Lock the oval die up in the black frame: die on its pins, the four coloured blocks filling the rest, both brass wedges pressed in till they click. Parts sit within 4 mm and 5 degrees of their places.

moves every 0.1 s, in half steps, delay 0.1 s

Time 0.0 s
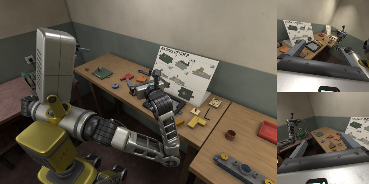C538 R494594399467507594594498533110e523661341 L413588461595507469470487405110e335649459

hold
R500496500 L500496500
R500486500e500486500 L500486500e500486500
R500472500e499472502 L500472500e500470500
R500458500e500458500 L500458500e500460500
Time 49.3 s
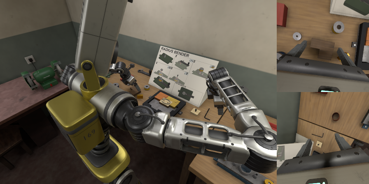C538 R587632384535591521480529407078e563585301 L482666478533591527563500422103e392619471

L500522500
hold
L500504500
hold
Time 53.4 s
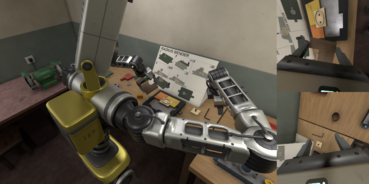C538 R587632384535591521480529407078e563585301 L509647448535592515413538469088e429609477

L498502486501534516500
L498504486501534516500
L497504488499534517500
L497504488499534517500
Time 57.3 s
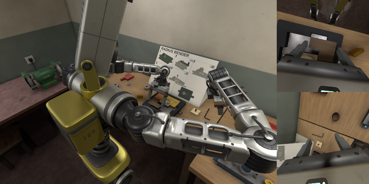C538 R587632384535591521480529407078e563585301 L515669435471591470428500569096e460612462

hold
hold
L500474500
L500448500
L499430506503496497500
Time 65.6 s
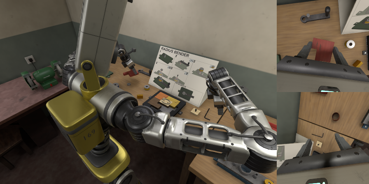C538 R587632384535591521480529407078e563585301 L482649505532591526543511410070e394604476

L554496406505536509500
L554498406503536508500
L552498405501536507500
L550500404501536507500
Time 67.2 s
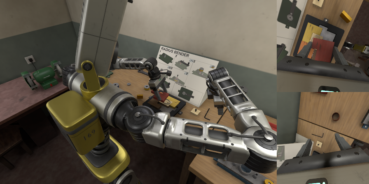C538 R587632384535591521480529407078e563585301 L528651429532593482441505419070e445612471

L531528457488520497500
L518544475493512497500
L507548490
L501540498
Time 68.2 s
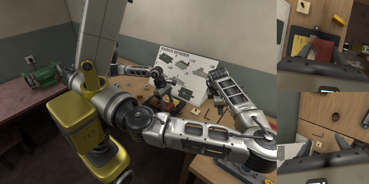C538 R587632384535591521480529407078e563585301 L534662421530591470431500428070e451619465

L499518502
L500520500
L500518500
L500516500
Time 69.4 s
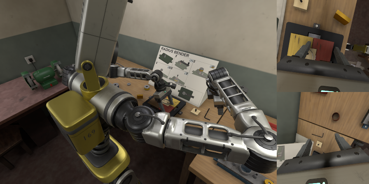C538 R587632384535591521480529407078e563585301 L534668421531591471431500428078e450622464

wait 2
L500476500
L497450501500500500460
L490436508502494501460
L477440516506486501461
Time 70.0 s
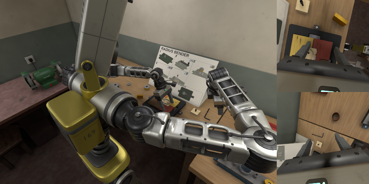C538 R587632384535591521480529407078e563585301 L534663421531591470431500428076e451619465

L463462527508476502500
L450490537510468502500
L437502546508464502500
L430502552506464501500
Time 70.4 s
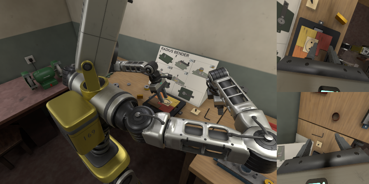C538 R587632384535591521480529407078e563585301 L526654426534592481444504418037e445615470

L423500557504464500500
L419498562501464498500
L417498565497464497500e394486520
L418498568495466497500
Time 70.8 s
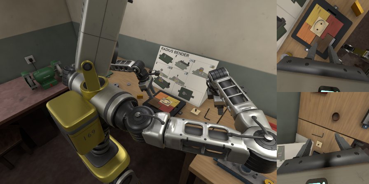C538 R587632384535591521480529407078e563585301 L510654438538592494468507406037e426614476

L423500568493466497500
L434506567491468496500
L456520548492478498500
L478530525494490499500
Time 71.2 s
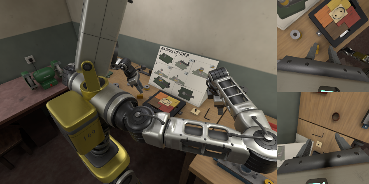C538 R587632384535591521480529407078e563585301 L494655453542591499493502400037e403611477

L493522510498496499500
hold
hold
hold
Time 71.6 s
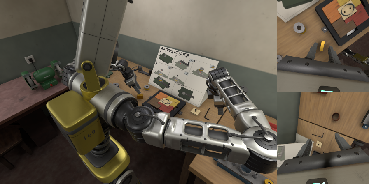C538 R587632384535591521480529407078e563585301 L491659457542591499498500400037e398612476

hold
hold
hold
L502500501
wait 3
L501518498500500500490
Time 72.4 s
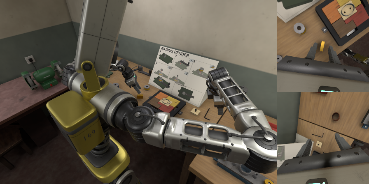C538 R587632384535591521480529407078e563585301 L491659457542591499498500400037e398612476

L501534498
L499538497
L498532499
L500526500
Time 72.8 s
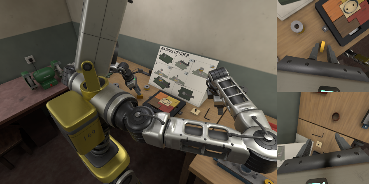C538 R587632384535591521480529407078e563585301 L491664456542591499498500400027e398614475

L500520500
L500512500
hold
hold
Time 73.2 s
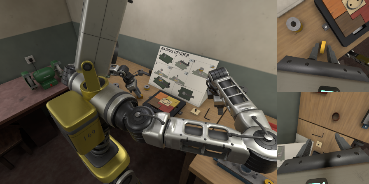C538 R587632384535591521480529407078e563585301 L491668456542591499498500400027e398615475

hold
L500500500500500500473
hold
hold
hold
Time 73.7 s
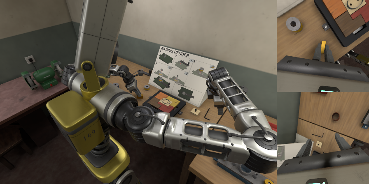C538 R587632384535591521480529407078e563585301 L491669456543591499498500400012e398615474

L500484500
L500454500
L509426495500498500500
L523412484499492502500
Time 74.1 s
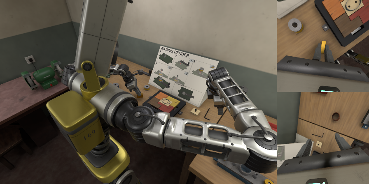C538 R587632384535591521480529407078e563585301 L491664456542591499498500400012e398614475

L545426468498482504500e578486516
L570458453500472504500e617500510
L586482447500464504500e636512496
L590492449499462502500e635512483
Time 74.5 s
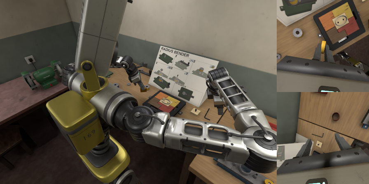C538 R587631384535591521480529407078e563585301 L500650450540592504511500401012e414612478

L585494453500462500500
L582496456498462499500
L583496454499462497500
L584500451499462497500
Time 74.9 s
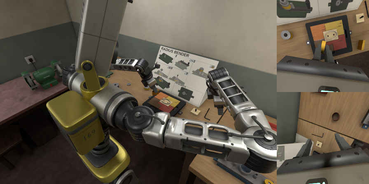C538 R587632384535591521480529407078e563585301 L519649440536592514538499408012e441614472

L584504446502462496500
L586508443502464496500
L577516447503468497500
L559530459503476497500
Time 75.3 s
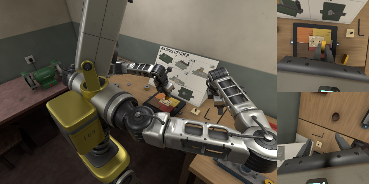C538 R587632384535591521480529407078e563585301 L537650428532592524563499422012e463614458

L537540473503486497500
L517544488501494498500
L505534498
L500516500
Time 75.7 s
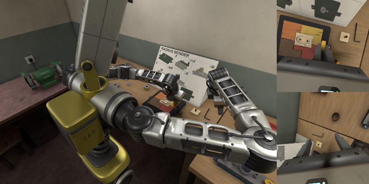C538 R587632384535591521480529407078e563585301 L546657422529591531572500431012e472616447

hold
hold
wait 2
L500508500
L501518498
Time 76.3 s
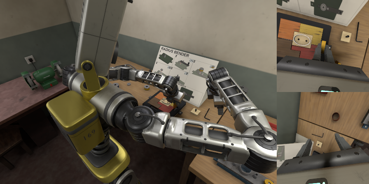C538 R587632384535591521480529407078e563585301 L546659422530591530572500431012e472617447

L498522499
L498520499
L500518500
L500516500
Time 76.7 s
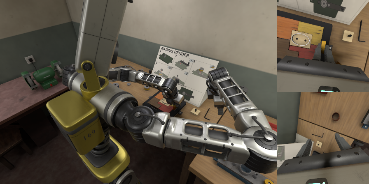C538 R587632384535591521480529407078e563585301 L546664422530591530572500430012e471619447

hold
L500502500
hold
hold
L500504500
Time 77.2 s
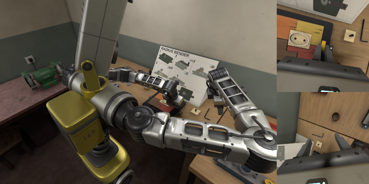C538 R587632384535591521480529407078e563585301 L546666422530591530572500431012e471619447

L500508500
L500510500
L502510501
L502514501
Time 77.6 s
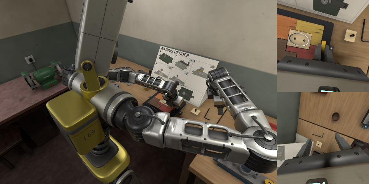C538 R587631384535591521480529407078e563585301 L546667422530591530572500431012e471620446

L502520501
L504524502
L503528503
hold
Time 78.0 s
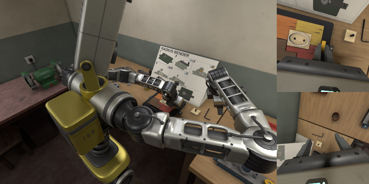C538 R587631384535591521480529407078e563585301 L546667422530590531572500431012e471620446

hold
L504518502
L502510501
L500502500
L499496497
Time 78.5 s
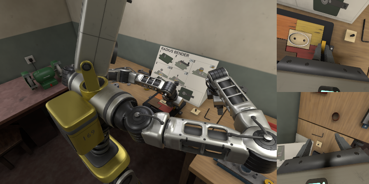C538 R587632384535591521480529407078e563585301 L546667422530590531572500431012e471620446

L499494497
hold
hold
L501494498500500500510
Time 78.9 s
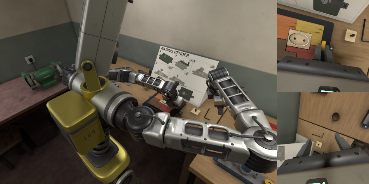C538 R587632384535591521480529407078e563585301 L546667422530590531572500431012e471620447

L499494497500500500508
hold
L499502502499500502500
hold
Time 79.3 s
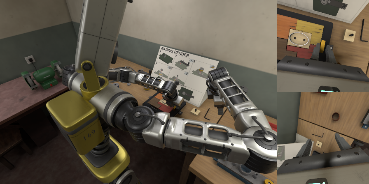C538 R587631384535591521480529407078e563585301 L546666422530590531572500430020e471620446

hold
hold
L498476499
L499452497500502500517
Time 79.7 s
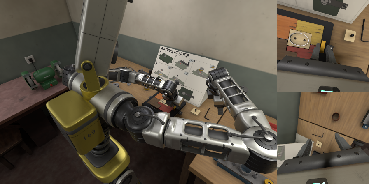C538 R587632384535591521480529407078e563585301 L546666422529591530572500431020e471620447

L500442480498508499500
L500450456496516500500
L502468428496524500500
L501490406498530499500
